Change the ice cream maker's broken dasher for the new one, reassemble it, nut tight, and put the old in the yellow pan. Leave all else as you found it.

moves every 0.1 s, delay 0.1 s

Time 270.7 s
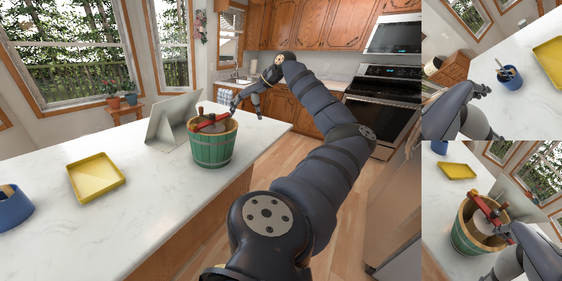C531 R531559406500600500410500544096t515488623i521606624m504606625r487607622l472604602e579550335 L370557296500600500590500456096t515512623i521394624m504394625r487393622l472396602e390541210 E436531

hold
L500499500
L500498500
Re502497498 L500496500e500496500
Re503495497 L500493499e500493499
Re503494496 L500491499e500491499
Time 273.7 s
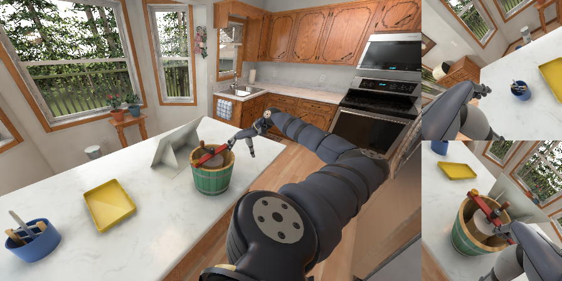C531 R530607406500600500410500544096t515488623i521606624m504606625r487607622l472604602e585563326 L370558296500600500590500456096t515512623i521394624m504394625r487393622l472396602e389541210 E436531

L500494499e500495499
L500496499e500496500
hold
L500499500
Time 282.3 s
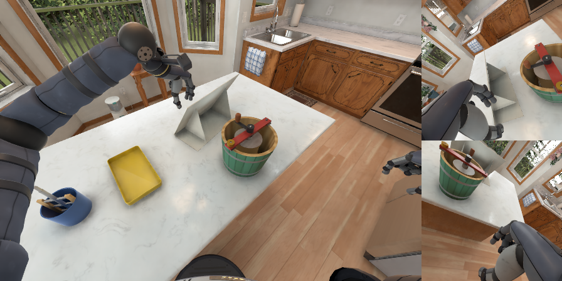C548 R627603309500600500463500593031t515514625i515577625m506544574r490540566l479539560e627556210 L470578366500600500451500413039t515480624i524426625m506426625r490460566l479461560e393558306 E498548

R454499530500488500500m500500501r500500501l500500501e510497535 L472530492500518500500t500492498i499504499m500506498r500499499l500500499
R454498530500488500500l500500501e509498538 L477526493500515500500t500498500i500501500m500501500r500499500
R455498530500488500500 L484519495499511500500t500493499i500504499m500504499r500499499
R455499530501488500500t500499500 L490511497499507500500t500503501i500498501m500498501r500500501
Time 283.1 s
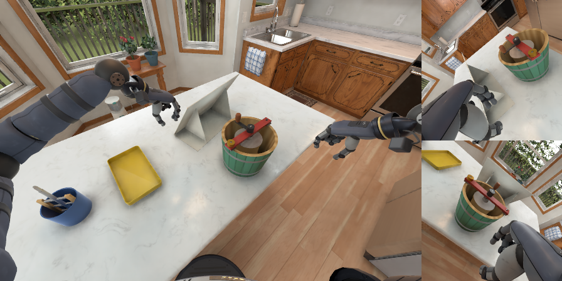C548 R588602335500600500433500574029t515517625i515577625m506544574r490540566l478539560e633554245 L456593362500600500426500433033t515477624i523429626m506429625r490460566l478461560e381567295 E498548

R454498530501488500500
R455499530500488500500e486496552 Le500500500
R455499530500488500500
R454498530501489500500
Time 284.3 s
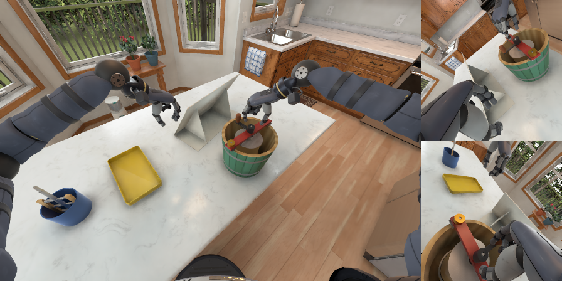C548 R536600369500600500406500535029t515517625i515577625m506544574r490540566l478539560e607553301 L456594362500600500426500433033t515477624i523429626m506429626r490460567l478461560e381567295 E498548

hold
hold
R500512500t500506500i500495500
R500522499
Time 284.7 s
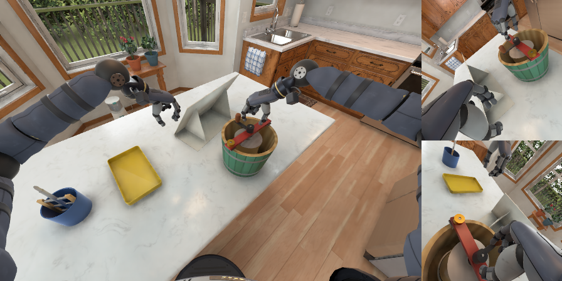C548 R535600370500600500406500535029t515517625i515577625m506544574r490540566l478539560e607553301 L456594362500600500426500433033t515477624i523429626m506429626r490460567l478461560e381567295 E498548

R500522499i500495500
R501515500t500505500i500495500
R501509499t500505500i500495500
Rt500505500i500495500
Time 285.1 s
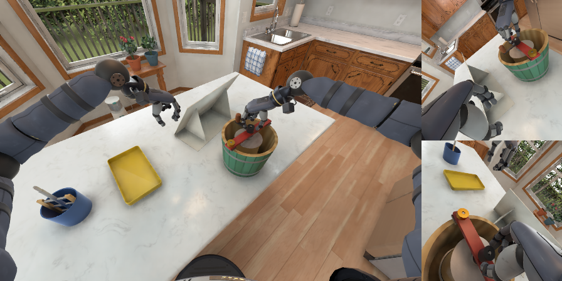C548 R535608370500600500406500535021t515522625i515573625m506544574r490540566l478539560e607556301 L456594362500600500426500433033t515477624i523429626m506429626r490460567l478461560e381567295 E498548

R499500500t500505500i500495500
Rt500505500i500495500
Rt500502500i500499500
Rt500507498i500492498m500500499r500500499l501500499
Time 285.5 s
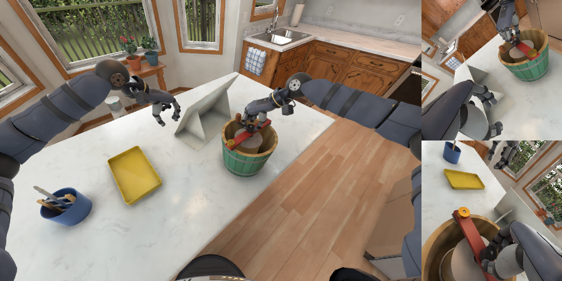C548 R535609370500600500406500535012t515528625i515567626m506544574r490540566l478539560e607557301 L456594362500600500426500433033t515477624i523429626m506429626r490460567l478461560e381567295 E498548

Rt501515495i502485495m500500497r500500497l501500497
Rt502520493i503479493
Rm500500497r500500497l501500497
Rt502520494m500500497r500500497l501500497
Rm500500497
Rm500500497r500500497l500500498
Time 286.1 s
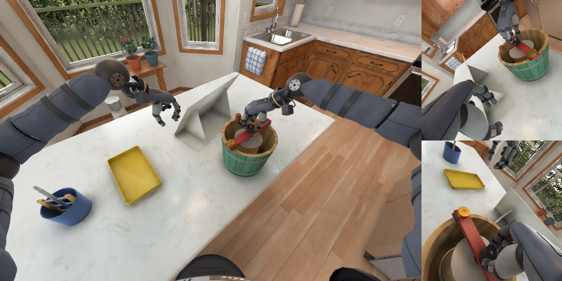C548 R535609370500600500406500535010t516530624i516566625m506544570r490540562l479539555e607557301 L456594362500600500426500433033t515477624i523429626m506429626r490460567l478461560e381567295 E498548

R500499499m500500497r500501497l500500498
R500494499
R500486500m500500497r500501498l500501498
R500476499500501500500e501487500
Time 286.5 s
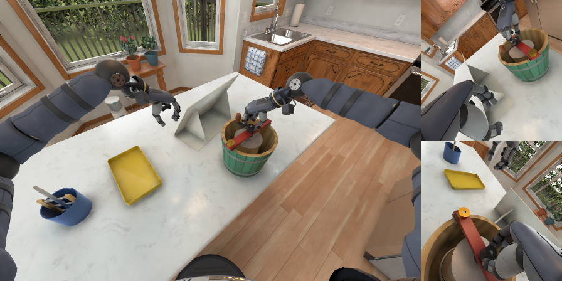C548 R535608369500600500406500535010t516530624i516566625m506544566r490540559l479539553e607556301 L456594362500600500426500433033t515477624i523429626m506429626r490460567l478461560e381567295 E498548

R499470497500503500500m500500497r500501498e501483499
R496475492500509500500
R493485487500515500500m500501498r500501499l500501499
R492492484500518501500
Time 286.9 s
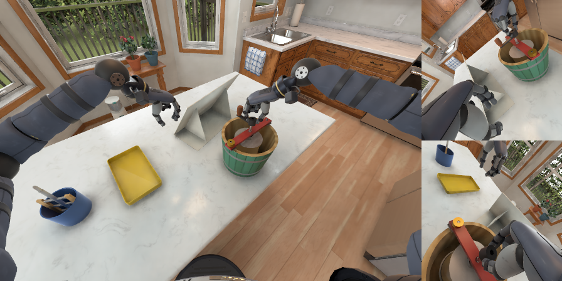C548 R534597367500600500410500544010t516530624i516566625m506544563r490541557l478540552e608550300 L456593362500600500426500433033t515477624i523429626m506429626r490460567l478461560e381567295 E498548

R492496483500519501500
R492498483500519500500r499501499l500501500
R492499483500519500500
R491501483500520500500
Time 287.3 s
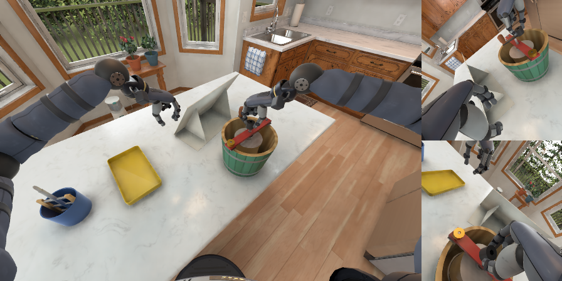C548 R531596360500600500426500567011t516530624i516566625m506545562r490542556l478542551e612547296 L456593362500600500426500433033t515477624i523429626m506429626r490460567l478461560e381567295 E498548

R491501484500520500500
R492502484500519500500e497493502
R492502483500519500500e497494503
R491502483500520500500e495496506
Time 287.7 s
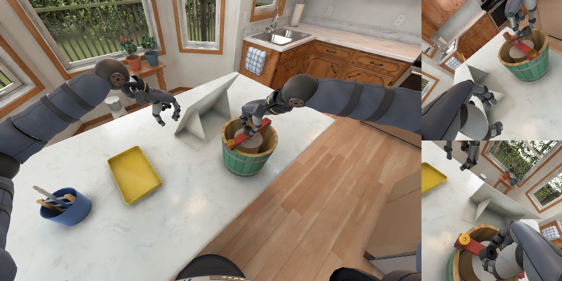C548 R528597353500600500448500586011t516530624i516566625m506545562r489542556l478542551e612544295 L456594362500600500426500433033t515477624i523429626m506429626r490460567l478461560e381567295 E498548

R491503483500520500500e492498509
R492503484500519500500e488496511
R491504484500519500500
R491504483500520500500
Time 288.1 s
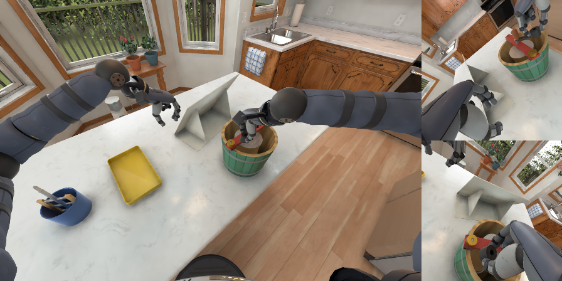C548 R524599346500600500475500597011t516530624i516566625m506545562r489542556l478542551e609543298 L456594362500600500426500433033t515477624i523429626m506429626r490460567l478461560e381567295 E498548

R492505483500520500500
R492506484500519500500
R492507484499519500500
R492507483499519500500e473500518
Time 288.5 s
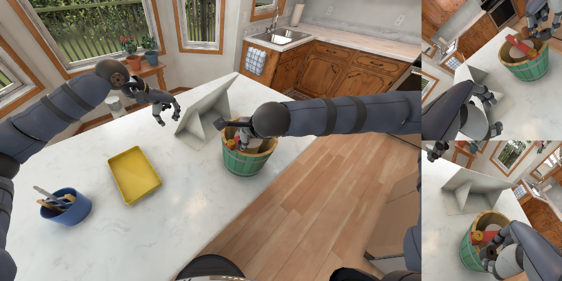C548 R520601339500600501504500600011t516530624i516566625m506545562r489542556l478542551e601543305 L456594362500600500426500433033t515477624i523429626m506429626r490460567l478461560e381567295 E498548

R491508483500520500500e473499518
R491511483500520500500
R492514483500519499500
R492519484500519499500e468503517
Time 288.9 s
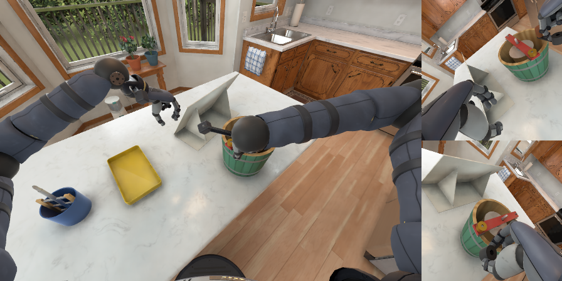C548 R517605332499600500533500594011t516530624i516566625m506545562r489542556l478542551e590543313 L456593362500600500426500433033t515477624i523429626m506429626r490460567l478461560e381567295 E498548

R492526484500519500500e463496515
R492536484500519500500e462504514
R493544485499518500500e467521512
R494550488499515500500e472534510
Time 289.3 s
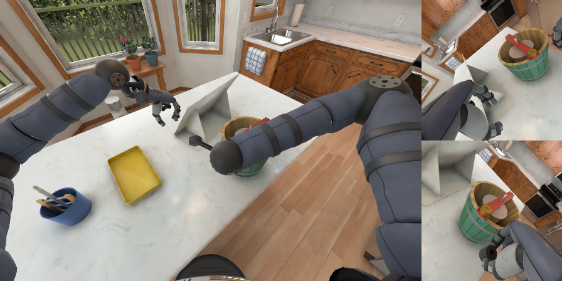C548 R513619325500600500558500581011t516530624i516566625m506545562r489542556l478542551e575545319 L456593362500600500426500433033t515477624i523429626m506429626r490460567l478461560e381567295 E498548

R495553490500512500500
R496554490500511500500
R496553491500510500500
R497550492500508500500
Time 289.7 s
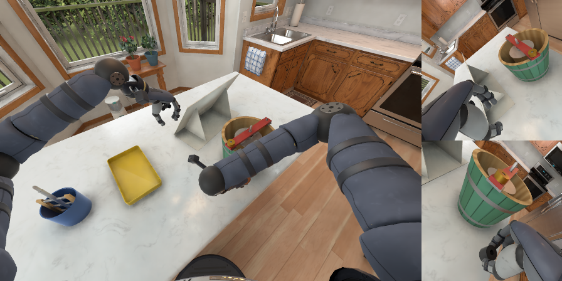C548 R511642320500600500572500569011t516530624i516566625m506545562r489542556l478542551e564562322 L456593362500600500426500433033t515477624i523429626m506429626r490460567l478461560e381567295 E498548

R497544494501506500500
R499534496
R500522498500501500500e500522493
R501510500e503513495
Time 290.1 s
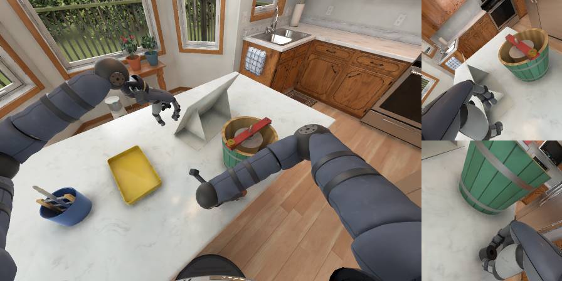C548 R510658319500600500577500564011t516530624i516566625m506545562r489542556l478542551e560576320 L456593362500600500426500433033t515477624i523429626m506429626r490460567l478461560e381567295 E498548

R501503500
R500500500
hold
Rt501515496i502485496
Rt500505499i500495499
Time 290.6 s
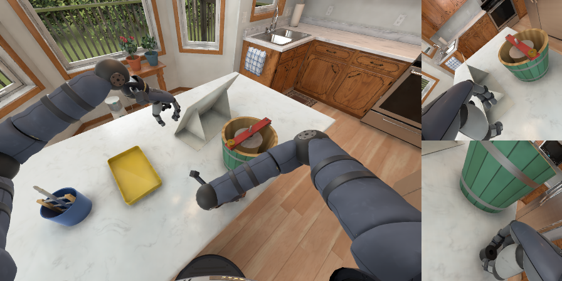C548 R510661319500600500577500564011t516530624i516566625m506545562r489542556l478542551e560580318 L456594362500600500426500433033t515477624i523429626m506429626r490460567l478461560e381567295 E498548

R500499500t500499500i500501500
R500495500t500498500i500502500
R500489500t500497500i500503500
R500481500t500496500i500504500
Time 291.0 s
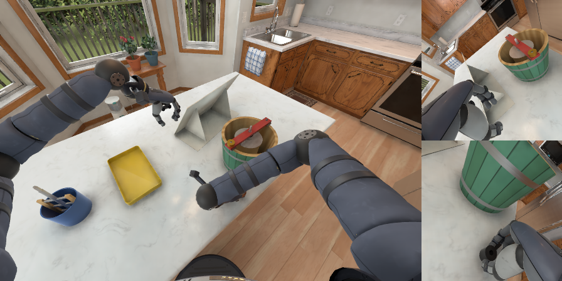C548 R510660319500600500577500564014t515528625i515568626m506545562r489542556l478542551e560580318 L456594362500600500426500433033t515477624i523429626m506429626r490460567l478461560e381567295 E498548

R500475500t500487500i500511500m500499505r500500503l501498503
R500477500t500487500i500510500m500499506r500499504l500499503
R500482500m500500506r500498507l501498505e501488503
R500490499i500503500m500500506r500500504l500499503
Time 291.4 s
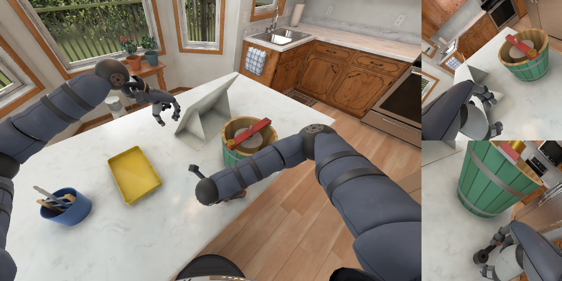C548 R510651319500600500577500564029t515517625i515577626m506544566r490542559l478541553e562576320 L456594362500600500426500433033t515477624i523429626m506429626r490460567l478461560e381567295 E498548

R500496500t500499500m500500506r500501504l500500502
Rr500500502l500500502
Rr500500502
hold
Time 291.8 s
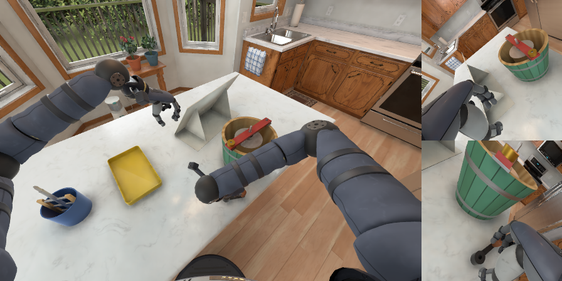C548 R510649319500600500577500564034t515513625i515580626m506544573r490542563l478540556e562573320 L456594362500600500426500433033t515477624i523429626m506429626r490460567l478461560e381567295 E498548

Rt500498500i500504500m500500504r500499501l501500501
Rt500490501i503512501m499503522
Rt500481500i505517501m499525543r500499501
Rt500478498i506520498m500549544l500500501
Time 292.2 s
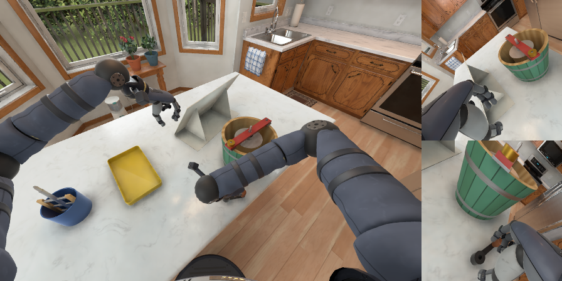C548 R510649319500600500577500564044t515507625i517589626m506544588r490541565l478540558e562573320 L456594362500600500426500433033t515477624i523429626m506429626r490460567l478461560e381567295 E498548

Ri506514497m501557527
Rm501536508
Rm501519500
hold
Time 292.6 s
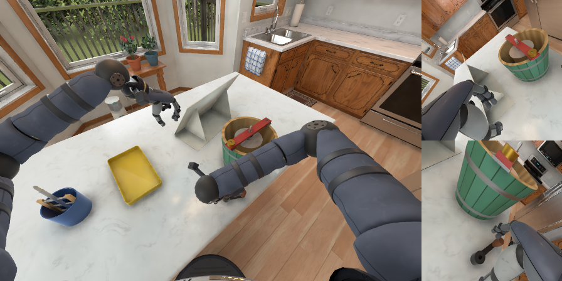C548 R510649319500600500577500564096t515489623i524606624m506601625r490540566l478540559e562573320 L456594362500600500426500433033t515477624i523429626m506429626r490460567l478461560e381567295 E498548

Rm500504500
hold
Rt500503501i500498501m500498501
R500490503500502500500t500513501i500486501m500489500
R501474508500504500500t500511501i500483501m500488500
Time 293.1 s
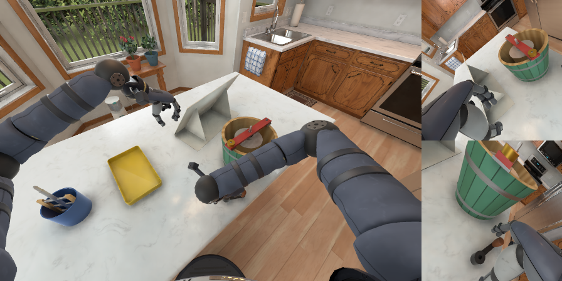C548 R510649319500600500577500564096t515489623i524606624m506606625r490540566l478540559e562573320 L456594362500600500426500433033t515477624i523429626m506429626r490460567l478461560e381567295 E498548

R502461512500505500500t500512500i500487500m500488500e505467506
R501455514500506500500t500510500i500488500m500488500e497450507
R501452515500506500500t500512500i500488500m500488500e495438505 Le500498500
R501451515500507500500t500511500i500494500m500488500e495435500
